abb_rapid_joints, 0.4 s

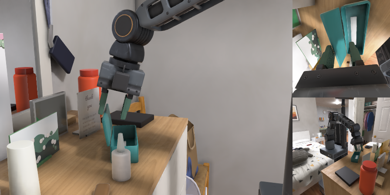R joints -78 25 89 11 53 51, 146 523 101, -10 24 -96, 34 -90 -26, 40. Torso joints 538. Camera -462 268 269, 94 27 -21, 28 -96 -1
MoveAbsJ [-77.6,25.3,88.9,10.6,53.5,51.4], vmax, fine, tool0;
g_MoveTo 39.8;
Set_torso [537.9];

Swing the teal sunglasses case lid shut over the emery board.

MoveAbsJ [-76.6,23.2,92.5,11.1,52.4,50.0], vmax, fine, tool0;
